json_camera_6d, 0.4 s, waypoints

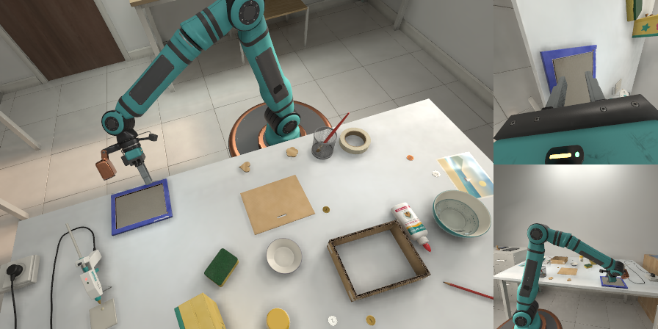R -356 56 1004, 36 90 24, 28 13 -95, 36. Base. Camera 890, -10 -56 -82
{"arm": {"position": [-0.356, 0.056, 1.004], "rotation": [0.887, -0.413, 0.207, 0.284, 0.134, -0.949], "gripper": 0.036}, "base": [0.000, 0.000, 0.000]}

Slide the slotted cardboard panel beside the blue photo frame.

{"arm": {"position": [-0.236, 0.060, 0.974], "rotation": [0.660, -0.629, 0.411, 0.602, 0.117, -0.790], "gripper": 0.063}, "base": [0.000, 0.000, 0.000]}
